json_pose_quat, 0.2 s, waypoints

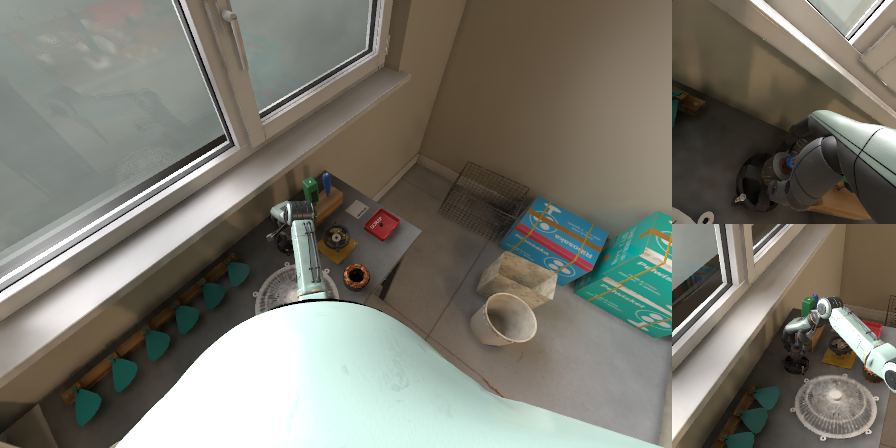R 665 102 87, 0 0 -100, 90 43 0, 40, tips 20 26 148, 31 85 150, 8 85 149, -14 49 74. Base. Head -8 56. Camera 101 -9 935, 56 -7 -83, -13 -99 0
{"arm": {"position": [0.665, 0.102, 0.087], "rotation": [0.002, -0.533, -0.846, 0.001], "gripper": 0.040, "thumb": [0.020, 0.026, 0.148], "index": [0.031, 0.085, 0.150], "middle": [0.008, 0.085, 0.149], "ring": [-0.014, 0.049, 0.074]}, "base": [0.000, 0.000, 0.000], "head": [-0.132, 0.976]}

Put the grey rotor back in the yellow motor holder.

{"arm": {"gripper": 0.025, "thumb": [0.022, 0.045, 0.145], "index": [0.030, 0.074, 0.148], "middle": [0.007, 0.075, 0.147], "ring": [-0.014, 0.050, 0.071]}, "head": [-0.134, 0.977]}
